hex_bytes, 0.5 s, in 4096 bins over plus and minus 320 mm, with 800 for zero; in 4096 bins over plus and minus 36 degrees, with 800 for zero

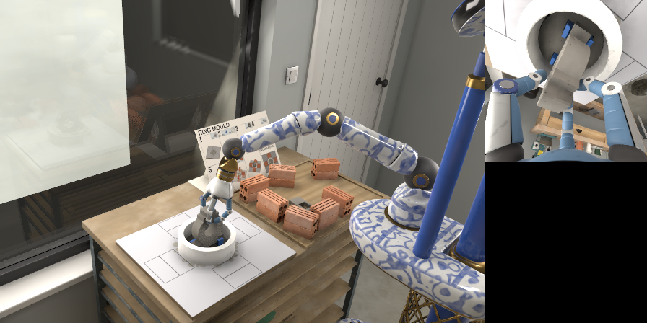R -45 845 1194, -25 94 -23, 67 -1 -74, 37, tips 0 -41 147, 15 12 142, -14 13 142. Base. Camera 984, 3 46 89, 100 -7 0

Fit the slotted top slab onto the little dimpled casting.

8018008128008008007B180082E80487683081778A82D814800800800
